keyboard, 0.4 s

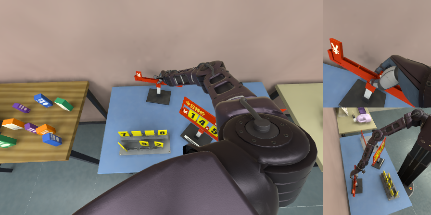R -18 675 567, -42 90 9, 13 -4 99, 9, tips 14 29 104, 16 50 107, 2 50 107, -10 62 102, -23 64 92. Base. Camera 853, 0 87 48, 100 0 0

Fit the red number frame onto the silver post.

> f1 z5 thumb 1 -10 2 index -1 9 1 middle -1 6 1 ring 0 4 0 little 0 4 0
